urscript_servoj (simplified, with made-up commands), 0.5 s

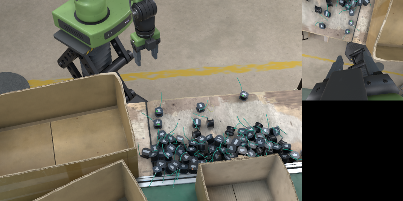R joints 16 28 3 109 2 42 6, 395 -91 1059, 2 -1 -100, -34 -94 0, 60. Torso joints 303. Camera 1098 -913 2148, -40 48 -78, 77 63 0
servoj([0.2719, 0.4816, 0.0496, 1.9108, 0.0316, 0.7285, 0.1017])
rq_move(92)
set_torso([0.303])

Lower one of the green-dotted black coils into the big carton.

servoj([0.2355, 0.8196, 0.0732, 1.8300, 0.0819, 0.4475, 0.3656])
